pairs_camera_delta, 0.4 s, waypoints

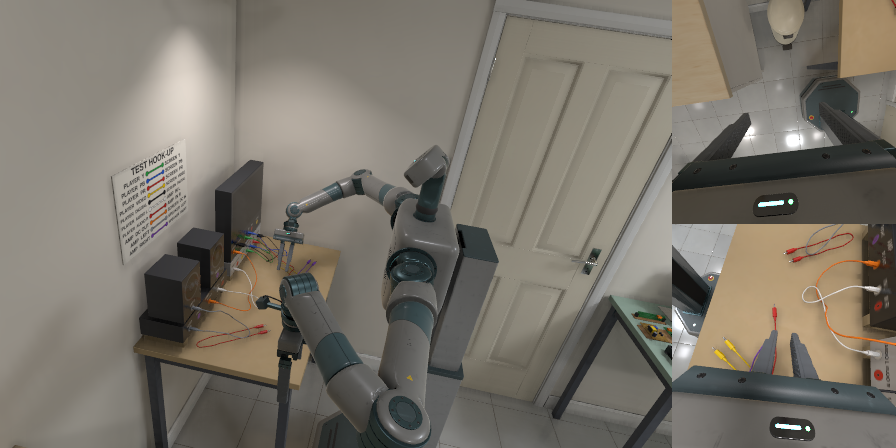R -233 194 1780, -18 98 -11, -98 -17 5, 24. L -113 372 1003, -13 88 46, 16 -44 88, 128. Base. Camera 1918, 13 -88 -46

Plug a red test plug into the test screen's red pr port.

R: position x=+8 y=+58 z=-9 rotation rx=+1.5 ry=-9.3 rz=-4.9 | L: position x=+0 y=+0 z=+0 | base forward=+0 left=+0 turn_left=+0.0
